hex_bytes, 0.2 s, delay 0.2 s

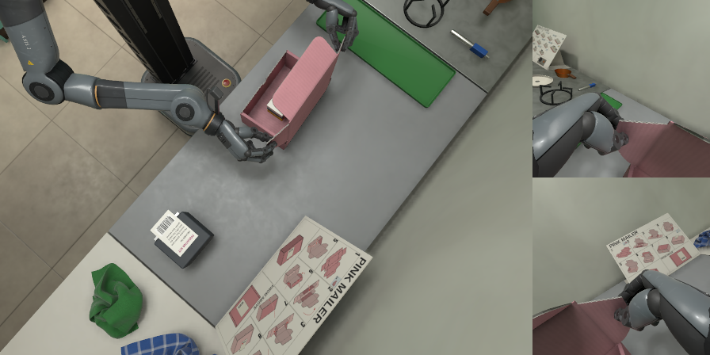R 13 830 206, 87 46 18, 20 0 -98, 0, tips 16 43 123, 24 56 124, 6 61 124, -14 43 56. L 206 834 474, 10 61 -78, -99 0 -13, 0, tips 16 -40 123, 24 -52 125, 6 -60 124, -13 -42 57. Base. Camera 1011, 1 99 13, 100 -1 0

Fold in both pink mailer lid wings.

7FD78D7D07647ED855FFF80080080080080080080080080080080080082D87481781B7FF7ECFF2800800800800800800800800800800800800800800800
